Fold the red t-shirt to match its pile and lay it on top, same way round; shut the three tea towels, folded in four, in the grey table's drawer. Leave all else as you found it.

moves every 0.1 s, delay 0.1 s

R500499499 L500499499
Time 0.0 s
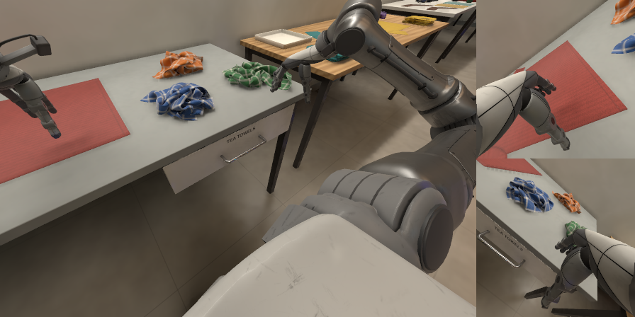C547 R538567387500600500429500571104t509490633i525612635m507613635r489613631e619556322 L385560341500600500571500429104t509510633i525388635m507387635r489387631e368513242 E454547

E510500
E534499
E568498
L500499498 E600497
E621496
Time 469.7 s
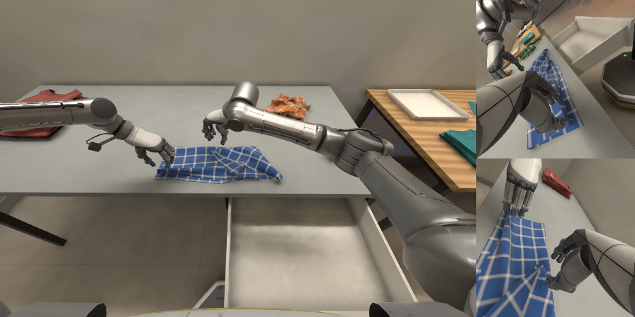C549 R475617381498600501415498552039t514523634i525578635m507578635r488579632e575580327 L425622355501600500400501496036t514475634i525423635m507423635r489423632e356535291 E500549

R499499498500497500500m500496500 L499499499500490500500t500494500i500503500m500501500
R498499497500497500500t500501500i500501500m500501500 L499499500500486500500t500499500i500501500
R498500497500496500500t500506499i500498500m500499500 L499499500500484500500t500499500
R498500498500496500500t500499500i500501500m500501500 L499499499501485500500t500494499i500504500m500503500
R498500498500496500500t500504499i500497500m500498500 L499499499501485500500t500500501i500501500m500501500
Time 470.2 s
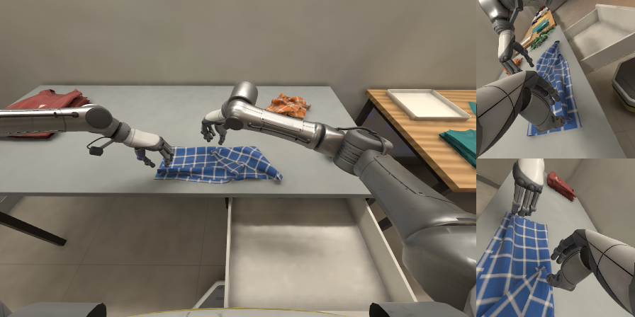C549 R473617380499600501412498547029t515529633i525575635m507575635r488575632e574580328 L424623355501600500404501473030t515471634i525426635m507425635r489425631e354533287 E500549

R499500498500496500500t500498500i500500501m500499500 L499499499500485500500t500499500i500501500
R499500498500496500500t500501500i500499500m500499500 L500499499500485500500t499503500m500501500e499492496
R499500498500496500500t500508499i500496499m500498500 L499499499501485500500
R499501498500496500500t500499500i500498499m500501500 L499499499501485500500
R499501497500496500500t499496501i500501500m500500501 L500499499500485500500
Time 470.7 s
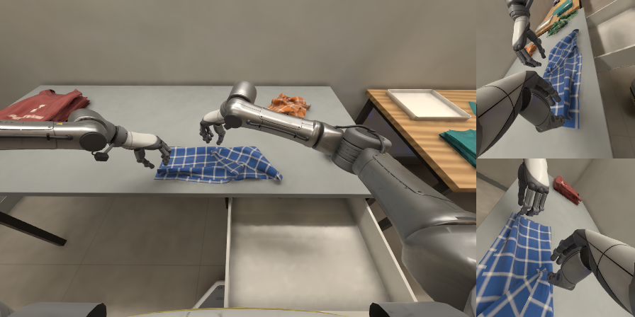C549 R472618380499600500408499540024t516533633i525572635m507573635r488575632e573579328 L423622355501600500415501447030t515472634i525427635m507426635r489425631e352530283 E500549

R499501497500496501500 L500499499500484500500
R499501498500496501500 L500499499501484500500
R499502499500496500500 L500500498501485500500
R499502499500496500500m500500499 L500500499500485500500
R500502498500496500500 L500500499500485500500
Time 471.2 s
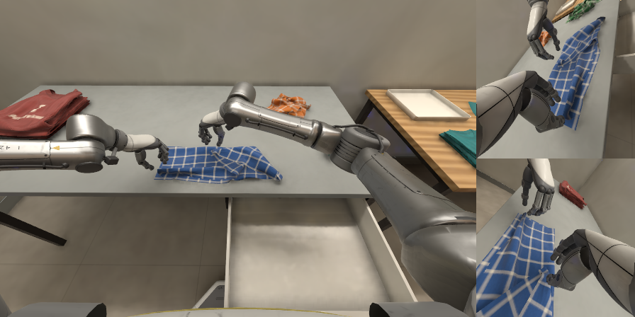C549 R471619379498600500406498533030t515527634i525574635m507574636r488575632e572579329 L422623355501600500433501425030t515473634i525427635m507426635r489425631e349535279 E500549

R500502498500496500500 L501499499501485500500
R500503498500496500500 L501499499501485500500
R500503498500496500500 L501499500501484500500
R500503499500496500500 L501500500500485500500
R500503499500496500500 L500500499500485500500
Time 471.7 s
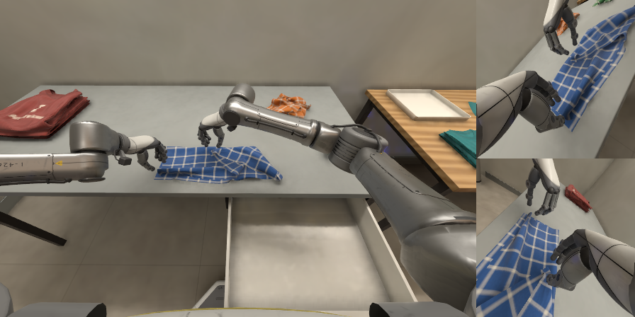C549 R471621379499600500403499526031t515527634i525574635m507574635r488575632e571579329 L422623356501600501457501410030t515473634i525427635m507426635r489425631e348541277 E500549

R501504499501496500500 L500499499500485500500
R501504499501496500500 L501500498500486500500
R501507499 L502503499501490500500
R501510499 L501508499500495501500
R501516499 L501515499
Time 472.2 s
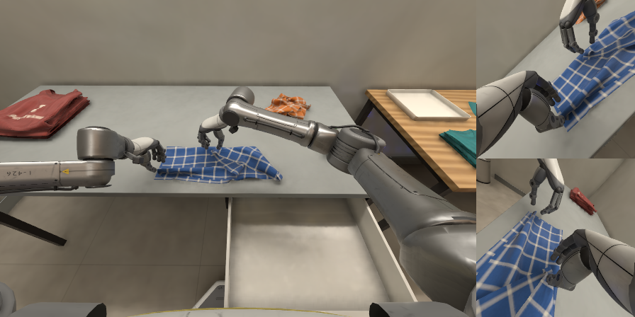C549 R471625379499600500402499521031t515527634i525574635m507574635r488575632e570580328 L422624356501600501477501403030t515473634i525427635m507426635r489425631e348546278 E500549

R501519499 L501520499e503513506
R501518499 L501519499e503511506
R500513499 L500514499501500500500
R501507498 L501507498
hold
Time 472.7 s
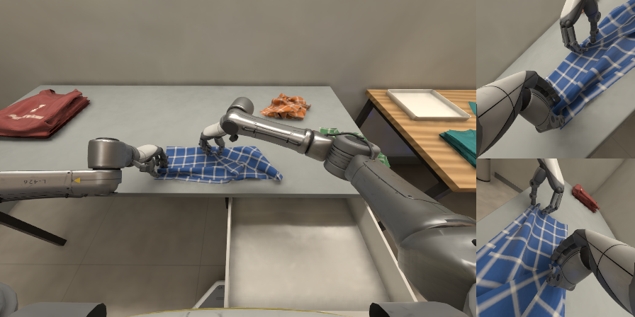C549 R470633379499600500402499521031t515527634i525574635m507574635r488575632e569584327 L422633355500600501477501403030t515473634i525427635m507426635r489425631e349551280 E500549

hold
hold
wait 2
R500499499
R500499500
hold
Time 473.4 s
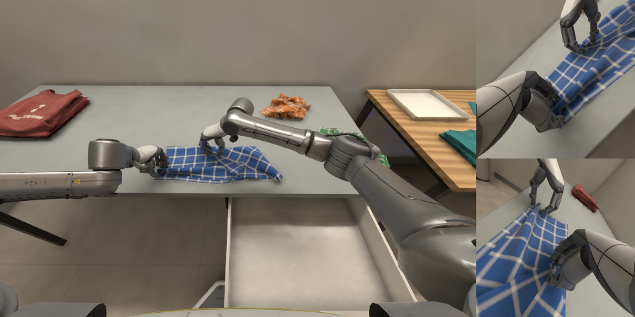C549 R470633379499600501402499521031t515527634i525574635m507574635r488575632e569584327 L422633355500600501477501403030t515473634i525427635m507426635r489425631e349551280 E500549

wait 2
Rt501504500i500498500m500497500r500496500 Lt500497500i500503500m500503500r500504500
Rt501505500i500496500m500496500r500494500 Lt501496500i500504500m500504500r500505500
Rt501505500m500496500r500494500 Li500505500m500504500r500505500
Rt501504500i500496500m500496500r500494500 Lt501497500i500505500m500504500r500505500
Rt501504500i500496500m500496500r500494500 Lt500497500i500505500m500504500r500505500
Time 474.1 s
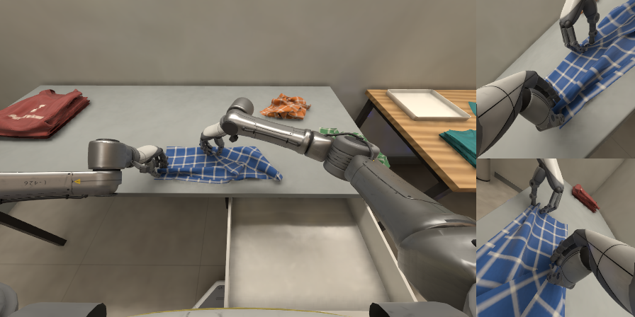C549 R470633379499600501402499521021t516532634i525570635m507569635r488568632e569584327 L422633355500600501477501403022t515469634i525431635m507431635r489431632e349551280 E500549

Rt501504500i500496500m500496500r500494500 Lt500497500i500505500m500504500r500506500
Rt501504500i500496500m500496500r500494500 Lt500497500i500505500m500505500r500506500
Rt501504500i500496500m500496500r500494499 Lt500497500i500505500m500505500r500506500
Rt501504500i500496500m500496500r500494499 Lt501497500i500505500m500505500r500506500
Rt501504500i500496500m500496500r500494500 Lt501496500i500505500m500505500r500506500
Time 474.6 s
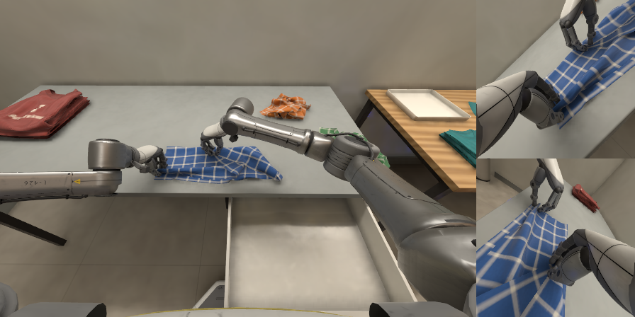C549 R470633379499600501402499521009t517539634i525564635m507563635r488558631e569584327 L422633355500600501477501403009t516464634i525439636m507438635r489440632e349551280 E500549

Rt501504500i500496500m500495500 Li500506500m500505500r500506500
Rt501504500i500496500m500495500r500496500 Lt501496500i500506499m500505500r500506500
Rt501504500i500495500m500495500 Li500506499m500505500
Rt501504500i500495500m500495500 Lt501495500m500505500
Rt501505500i500495500m500494500 Lt501494500m500505500
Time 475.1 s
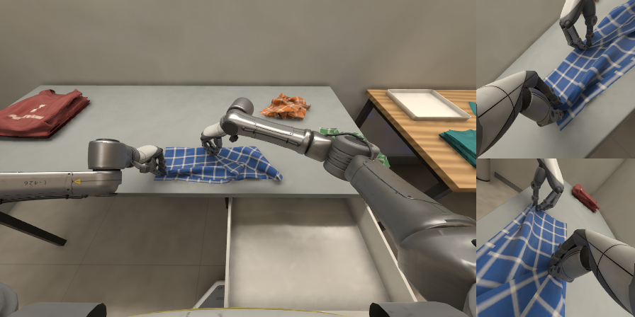C549 R470633379499600501402499521000t517543635i525557636m507557636r488552631e569584327 L422633355500600501477501403001t516462635i526445636m507445636r489449632e349551280 E500549

Rt501506500i500495499m500494499 Lt501495499m500502499
Rt501506499i500497499m500496498 Lt501489497i498507498m499505498
Rt501511496i499494498m499494497 Lt502484494i497510496m499507496
Rt502516494i498492497m499492496 Lt502482494i497510496
Rt502517494i497491497 Lt502482494
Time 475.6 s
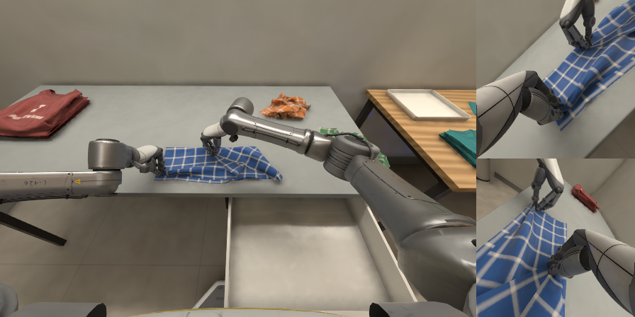C549 R470633379499600501402499521000t517544635i526554636m507555637r488552631e569584327 L422633355500600501477501403000t516463635i526447635m506446637r489449632e349551280 E500549

Rt502517495 Lt502481495
Rt502517495 Lt502481495
Rt502517494 Lt502481495
Rt502517494 Lt502481494m500507497
Rt502517494i498491497 Lt502481494
Rt502517494 Lt502481494
Rt502517494 Lt502481494
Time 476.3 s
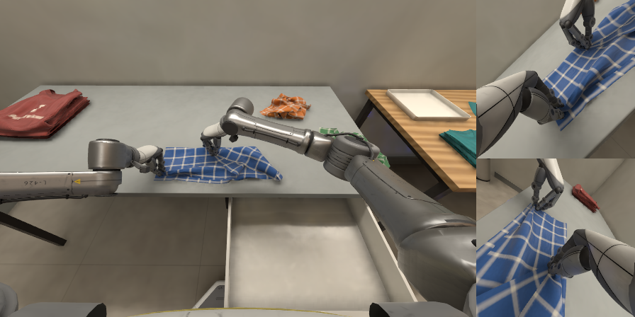C549 R470633379499600501402499521000t518545635i525554636m507555637r488552631e569584327 L422633355500600501477501403000t516462636i526447635m507446637r489449632e349551280 E500549

Rt502516494 Lt502481494
Rt502516494 Lt502481494
Rt502516494 Lt502481494
Rt502516494 Lt502481494
Rt502516494 Lt502481494
Rt502516494 Lt502481494
Rt502516494 Lt502481494
Rt502517494 Lt502481494
Rt502517494 Lt502481494
Rt502516494 Lt502481494
Rt502517494 Lt502481494
Rt502517494 Lt502481494
Rt502516494 Lt502481494
Rt502517494 Lt502481494
R502497499t502517494 L501497499t502481494
R503493499t502516494 L501494499t502481494
R504489499t502516494 L501489499t502481494
R505485498t502516495 L501484499t502481494
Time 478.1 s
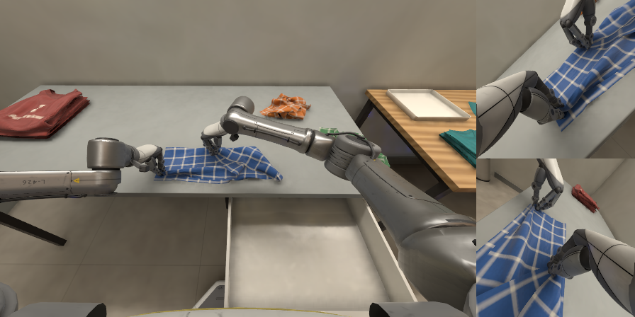C549 R471631379499600501402499521000t518545635i525554636m507554637r488552631e570583327 L422631355500600501477501403000t516462636i526447635m507446637r489449632e349550279 E500549

R506482498t502516495 L501482499t502481494
R507481499t502516494 L501481499t502481494
R506483500t502516494 L501483499t502481494
R505486499t502516494 L501487499t502481494
R503491499t502516494 L500491500t502481494
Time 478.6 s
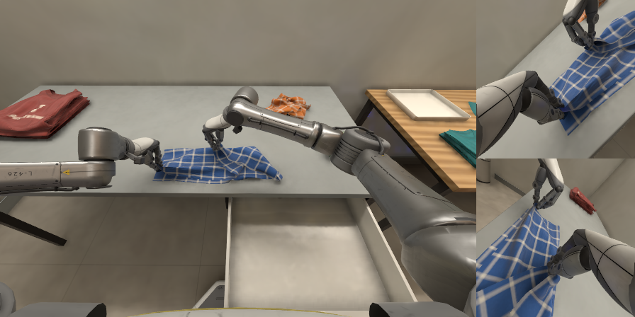C549 R474622379499600501402498521000t518546635i525554636m507554637r488552631e573579328 L422623355500600501477501403000t516462636i526447635m507446637r489449632e348545278 E500549

Rt502516494 Lt502481494
Rt502516494 Lt502481494
Rt502516494 Lt502481494
Rt502516495 Lt502481494
Rt502516495 Lt502481494
Rt502516494 Lt502481494
R504497498t502516494 L501497499t502481494
R510493497500502501500t502516494e511497498 L501494499501501500500t502481494
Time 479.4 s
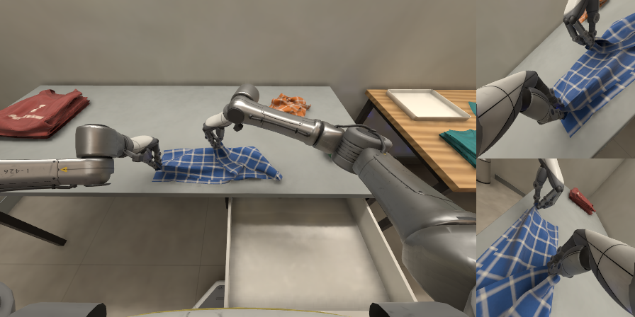C549 R474622379499600501402499521000t518546635i526554636m507554637r488552631e573579328 L422622356500600501477501403000t516462636i526447635m507446637r489449632e348544278 E500549

R519488496501505503500t502516494e521498496 L502489500503501499500t502481494
R526483494502507504500t502516494 L502485500504501499500t502481494
R530479493502508504500t502516494 L501482501504501499500t502481494
R531477493502509504500t502516494 L501479501505502499500t502481494
R530478493502509504500t502516495 L502479501505502499500t502481494
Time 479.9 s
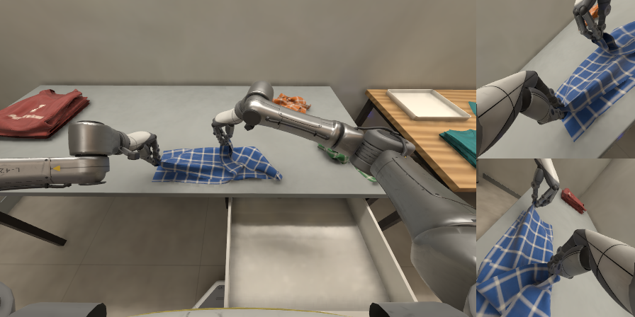C549 R484615377494600504405493530000t518546635i525554636m507554637r488552631e586578325 L422616356502600506475506403000t516462636i526447635m507446637r489449632e347541276 E500549

R529478494502509505500t502516495 L502479501504502498500t502481494
R529477494501509505500t502516494 L501478501504501498500t502481494
R529477493501509504500t502516494 L502477501505501499500t502481494
R528475493502509504500t502516494 L502477501505502499500t502481494
R527475494502509504500t502516494 L502476501505502499500t502481494
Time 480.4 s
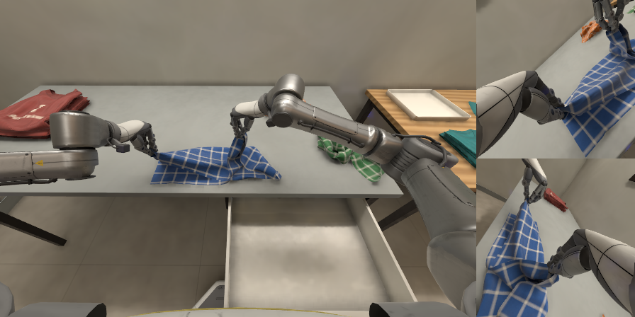C549 R500602374486599510413483546000t518546635i526554636m507554637r488552631e605577315 L423604358505599515472516405000t516462636i526447635m507446637r489449632e346536271 E500549

R526475494502509504500t502516494 L502475500505502499500t502481494e501488495
R525475494502509504500t502516494 L502475500504502498500t502481494
R524474494502509504500t502516495 L502475501504501498500t502481494
R523474494502508504500t502516495 L503474501505501499500t502481494
R522474494502508504500t502516495 L503473500505502499500t502481494
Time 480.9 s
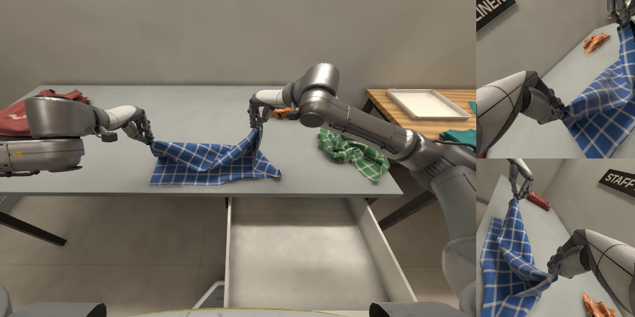C549 R513588371481597516424475559000t518546635i526554636m507554637r488552631e616574308 L423590359508597523470525408000t516462636i526447635m507446637r489449632e345530267 E500549

R522473494503509504500t502516494 L502473500505502498500t502481494
R521473493504509504500t502516494 L502472500506501498500t502481494
R520472493505509504500t502516494 L502472500507500498500t502481494
R520471494506509504500t502516494 L503471500508500497500t502481494
R520471494506508504500t502516494 L503471500508500497500t502481494
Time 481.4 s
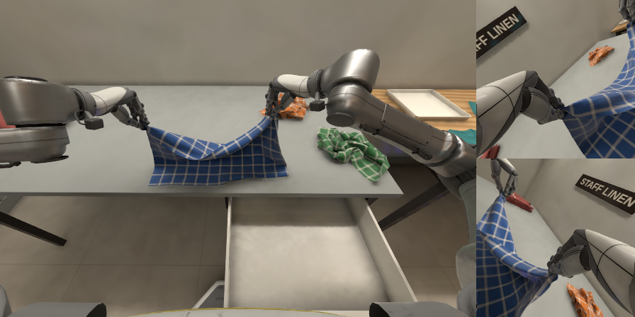C549 R524573369477593527437464569000t518546635i526554636m507554637r488552631e625571300 L425576360512593534469536412000t516462636i526447635m507446637r489449632e345525261 E500549

R519471493506508504500t502516494 L503469500507500498500t502481494
R518470494507509505500t502516494 L503468500507500498500t502481494
R517469494507509505500t502516494 L503467499508500497500t502481494
R516469494506508504500t502516494 L504466499508500497500t502481494
R516468494506509504500t502516495m499493497 L504466500508500497500t502481494
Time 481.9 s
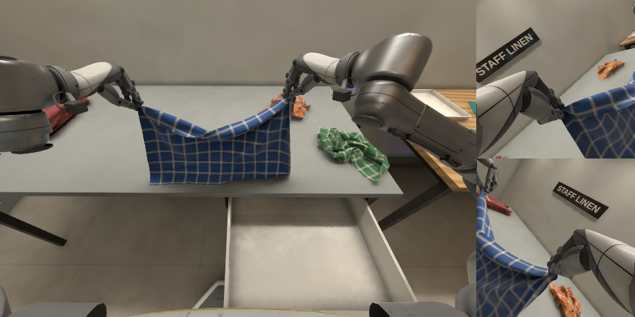C549 R533557367474587542451451572000t518546635i526554636m507554636r488552631e630568295 L426559361516587546471549417000t516462636i526447635m507446637r489449632e345522257 E500549

R515467494507509504500t502516495 L504465500508500498500t502481494
R515467494507509504500t502516494 L503465500507500498500t502481494
R514467494507508504500t502516494 L504464500507500497500t502481494
R512470495506508504500t502516494 L504466499507500497500t502481494
R509475495505506503500t502516494 L503473499506500498500t502481494
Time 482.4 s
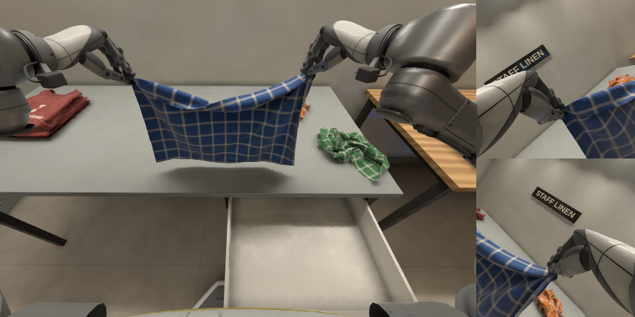C549 R541540365476579556467439572000t518546635i526554636m506553637r488552631e632564293 L428540362520580557474560425000t516462636i526447635m508446637r489449632e345519255 E500549

R506484496503504502500t502516494 L502482499504500499500t502481494
R503492498t502516494 L501491499t502481494
Rt502516494 L501497499501500500500t502481494
Rt502516494 Lt502481494
Rt502516494 L500500499t502481494
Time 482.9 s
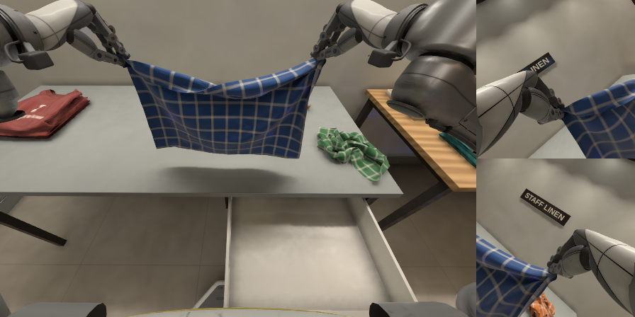C549 R543534364477577560473436571000t518546635i526554636m506553637r488552631e632562294 L429534362521577561475564428000t516462636i526447635m508446637r489449632e345518255 E500549

Rt502516494 Lt502481494
Rt502516494 Lt502481494
Rt502516495 Lt502481494 B493500500
Rt502516495 Lt502481494 B478500499
Rt502516494 Lt502481494 B463499498
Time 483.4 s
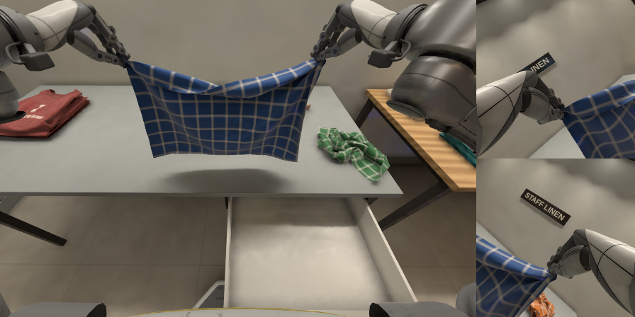C549 R543534364477577560473436572000t518546635i526554636m506553637r488552631e632562293 L429534362521577561475564427000t516462636i526447635m508446637r489449632e345518254 E500549

Rt502516494 Lt502481494 B454499498
Rt502516494 Lt502481494 B452499498
Rt502516494 Lt502481494 B459499498
Rt502516494 Lt502481494 B474499499
Rt502516494 Lt502481494
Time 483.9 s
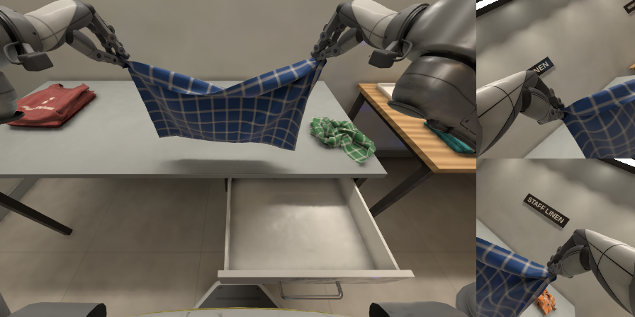C548 R543533364477576561473435571000t518546635i526554636m506553637r488552631e632563296 L429533363521576561475565428000t516462636i526447635m508446637r489449632e345519257 E500549

Rt502516494 Lt502481494
Rt502516494 Lt502481494
Rt502516494 Lt502481494
Rt502516494 Lt502481494
Rt502516494 Lt502481494
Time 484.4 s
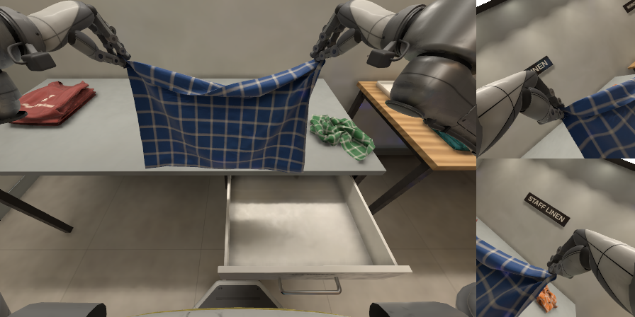C549 R543534364477577560473436572000t518546635i526554636m506553637r488552631e632562293 L429534362521577561475564428000t516462636i526447635m508446637r489449632e345518254 E500549

Rt502516495 Lt502481494
Rt502516495 Lt502481494
Rt502516494 Lt502481494
Rt502516494 Lt502481494
Rt502516494 Lt502481494
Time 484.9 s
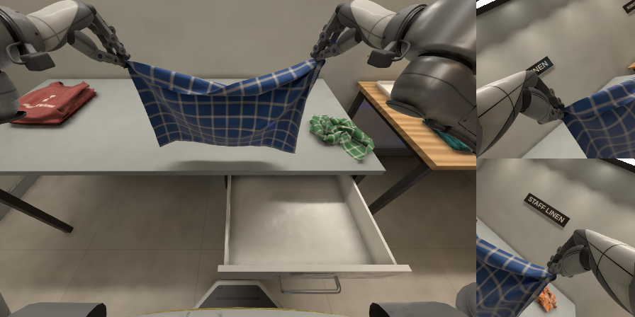C549 R543534364477577560473436572000t518546635i526554636m506553637r488552631e632562293 L429534363521577561475564428000t516462636i526447635m508446637r489449632e345518254 E500549

Rt502516494 Lt502481494
Rt502516494 Lt502481494
Rt502516494 Lt502481494
Rt502516494 Lt502481494
Rt502516494 Lt502481494
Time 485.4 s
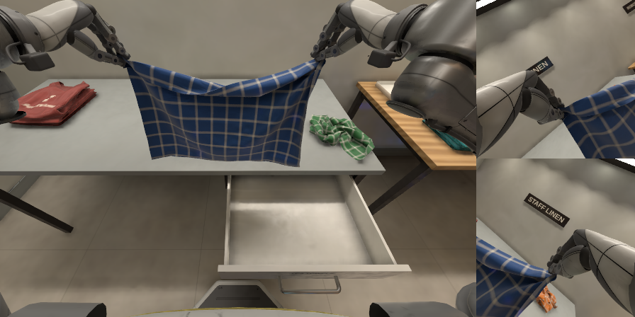C549 R543534364477577560473436571000t518546635i526554636m506553637r488552631e632562294 L429534362521577561475564428000t516462636i526447635m508446637r489449632e345518255 E500549

Rt502516494 Lt502481494
Rt502516494 Lt502481494
Rt502516494 Lt502481494
Rt502516495 Lt502481494
Rt502516495 Lt502481494
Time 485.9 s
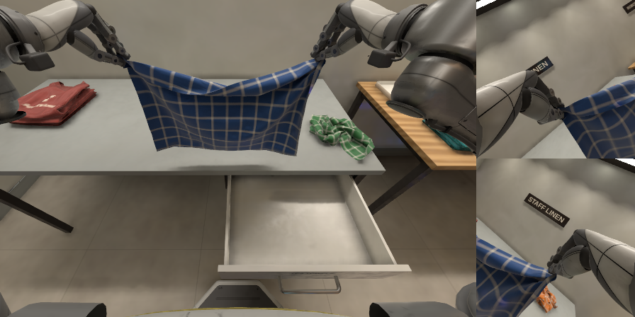C549 R543534364477577560473436571000t518546635i526554636m506553637r488552631e632562294 L429534362521577561475564428000t516462636i526447635m508446637r489449632e345518255 E500549

R501502499t502516494 L500502499t502481494
R502508499500502500500t502516494 L498508500t502481494
R503512499500503500500t502516494 L497512501t502481494
R503512500500503500500t502516494 L497512502t502481494
R503511500500503500500t502516494 L498510502t502481494
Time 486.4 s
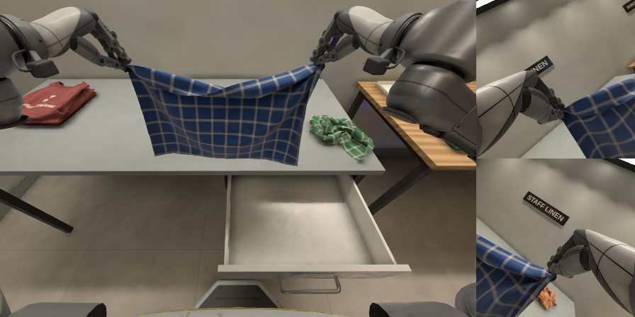C549 R544537364478577560474436572000t518546635i526554636m506553637r488552631e632565293 L428537363521577561475564428000t516462636i526447635m508446637r489449632e345519255 E500549

R502510500500503500500t502516494e502504497 L498510501t502481494
R496507500501502499500t502516494e516461487 L498510501t502481494
R500510500501502499500t502516494e530419468 L498511502500499500500t502481494
R507516500499503500500t502516494e523440471 L498515505t502481494
R508522503498502501500t502516494e508486488 L499520509499500500500t502481494
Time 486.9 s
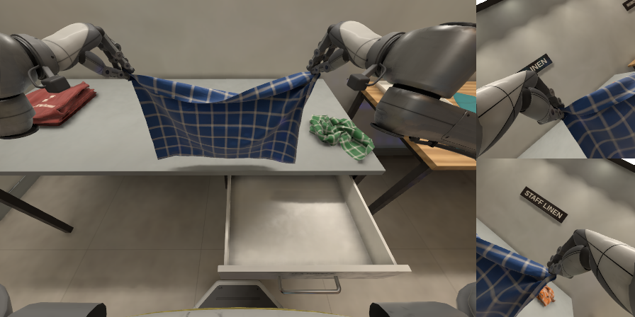C549 R545544365483576562478435573000t518546635i526554636m506553637r488552631e640547284 L427544365521577561475564428000t516462636i526447635m508446637r489449632e345523256 E500549

R503523511497501500500t502516494e498509504 L500522515498500501500t502481494
R501522517t502516495e496513507 L500521519497500501500t502481494
R500519520498500499500t502516495e495513509 L500519521t502481494
R500518521497500499500t502516494 L500518521498500501500t502481494
R500517524t502516494 L500518522498500501500t502481494
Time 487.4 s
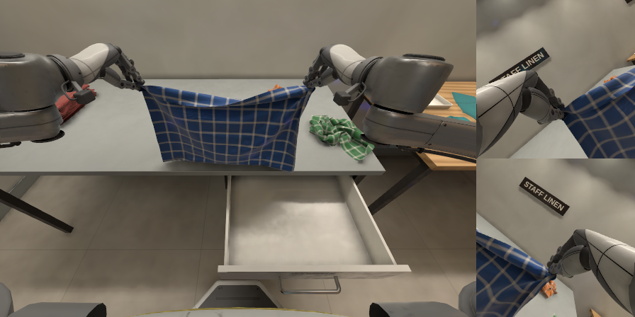C549 R546555372483579560479438576000t518546635i526554636m506553637r488552631e638551286 L427555373520579558475562426000t516462636i526447635m508446637r489449632e345529264 E500549

R500517526498500500500t502516494 L500516524498500501500t502481494
R500518527498500500500t502516494 L500517526498500501500t502481494
R500517527498500499500t502516494 L500516526498500501500t502481494
R500516526498500499500t502516494 L500516524498499500500t502481494
R500516524t502516494 L499517523498499500500t502481494
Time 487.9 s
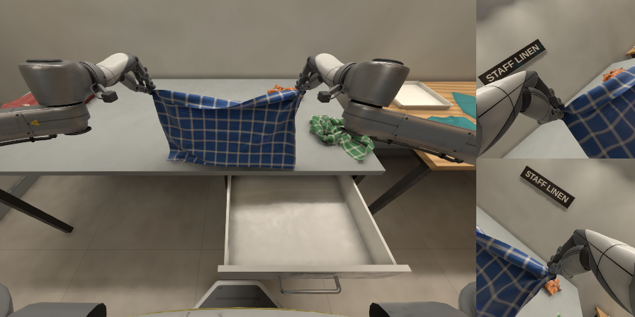C549 R545566387485582555478443579000t518546635i526554636m506553637r488552631e632559294 L427566388519582554473557423000t516462636i526447635m508446637r489449632e348538279 E500549

R500517522499500500500t502516494 L500518522499499501500t502481494
R500518522t502516494e490510511 L500517521500499501500t502481494e509513520
R500517522499500500500t502516494 L500517521500499501500t502481494
R501517522t502516494 L500517522499498500500t502481494
R500517522499500500500t502516494 L500517522499498500500t502481494
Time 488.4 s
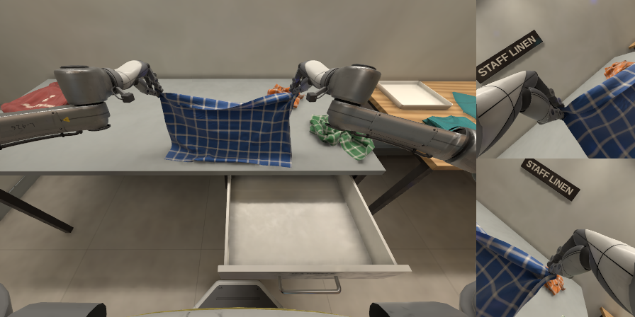C549 R545575400485584553477445580000t518546635i526554636m506553637r488552631e627564299 L426575400517583552474555421000t516462636i526447635m508446637r489449632e353544288 E500549

R500518522t502516494 L500517522t502481494
R500517522499500499500t502516495 L500517523499499501500t502481494
R500517522t502516495 L501517523499498501500t502481494
R500516522t502516494 L501516522t502481494
R500517523500501500500t502516494 L500516522500498500500t502481494
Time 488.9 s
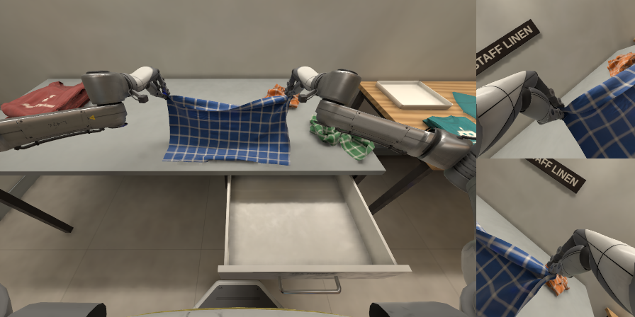C549 R545585413485585551476447582000t518546635i526554636m506553637r488552631e621569305 L426585413515585551476553419000t516462636i526447635m508446637r489449632e359552297 E500549

R500516523t502516494 L500515523t502481494
R500515523500500500500t502516494 L500515523500498500500t502481494
R501515523t502516494e484505512 L500516523t502481494
R500515523t502516494 L500515523500498500500t502481494
R500515523t502516494 L501515523t502481494e520513518
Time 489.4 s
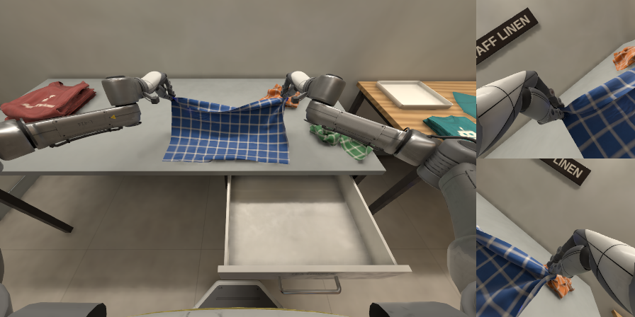C549 R545595426486585550477448582000t518546635i526554636m506553637r488552631e613573311 L426595426514585550478552418000t516462636i526447635m508446637r489449632e367559306 E500549

R500515523t502516494 L500515523501498500500t502481494e521513518
R500515523t502516494 L500515523t502481494e522513518
R500514523t502516494 L500514523501498500500t502481494e524515518
R500511519t502516494 L501511519t502481494e522513516
R501507513t502516494 L501507513t502481494e517510511
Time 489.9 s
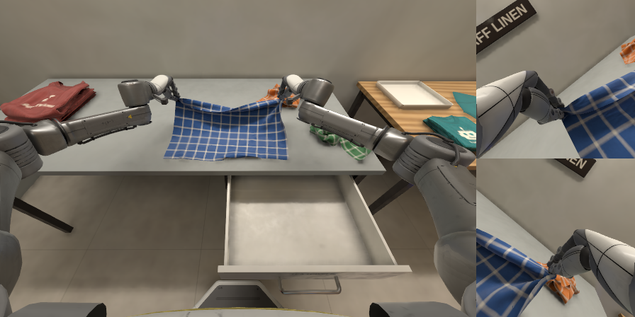C549 R545603438486585550476448582000t518546635i526554636m506553637r488552631e605575316 L426603438513585551480552417000t516462636i526447635m508446637r489449632e376564312 E500549

R501503505t502516494 L501502505500499501500t502481494e511506507
Rt502516494 L500499500t502481494e506503503
Rt502516494 Lt502481494e505502504
Rt502516494 Lt502481494
Rt502516494 Lt502481494
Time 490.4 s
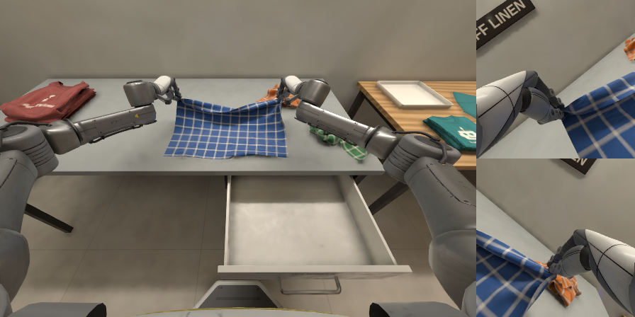C549 R545605441486585550477448582000t518546635i526554636m506553637r488552631e601576317 L426605442511585551481552417000t516462636i526447635m508446637r489449632e379566315 E500549

Rt502516494 Lt502481494
Rt502516495 L500498499t502481494
R500498499t502516495 Lt502481494
Rt502516494 Lt502481494
Rt502516494 Lt502481494
Rt502516494 Lt502481494
Rt502516494 Lt502481494
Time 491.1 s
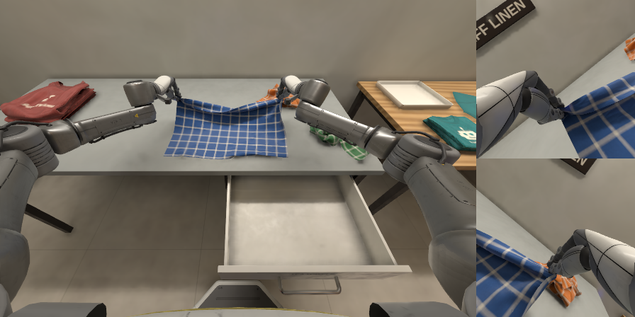C549 R545605441486585550477448582000t518546635i526554636m506553637r488552631e601576317 L426605442511585551481552417000t516462636i526447635m508446637r489449632e379566315 E500549

R500499498t502516494 Lt502481494
R500497494t502516494 L500497494t502481494
R501495488499500500500t502516494 L500495489500501500500t502481494
R500493481498500499500t502516494 L499493483499502500500t502481494
R501492477498500499500t502516494 L498492479498503500500t502481494
R500493474498500499500t502516494 L498492477497503501500t502481494
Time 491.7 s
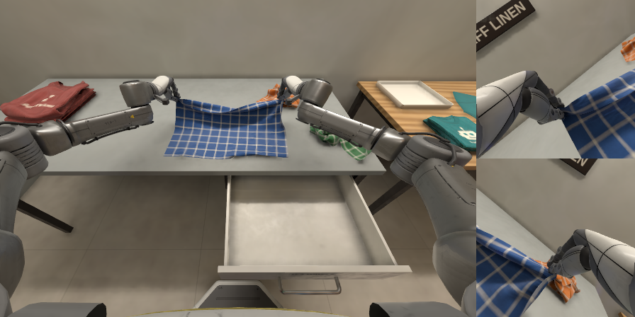C549 R545603435487586549476449583000t518546635i526554636m506553637r488552631e606575314 L426603436512586550479551417000t516462636i526447635m508446637r489449632e374563311 E500549

R500494474497500500500t502516494 L498494477497502501500t502481494
R499496474497500500500t502516494 L498496478497502500500t502481494
R499498474497500499500t502516494 L498499478497501500500t502481494
R499500473497500499500t502516494e512495492 L498499478497501501500t502481494
R498500473497499499500t502516494e512494492 L498499477497500501500t502481494
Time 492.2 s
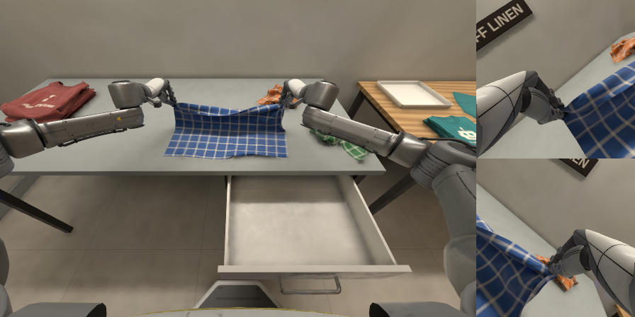C549 R545601421488588545476453585000t518546635i526554636m506553637r488552631e615574309 L424601424512588545476547415000t516462636i526447635m507446637r489449632e366557305 E500549

R498499473497499499500t502516494e511495492 L499498477497500501500t502481494
R499499474497500499500t502516494e509497493 L498500478497500501500t502481494
R499501474497500500500t502516494e509498492 L498501478t502481494e492491491
R499504475497500500500t502516494e509500492 L499504478498501500500t502481494e493494490
R499507475t502516494e507502492 L499507478497501500500t502481494
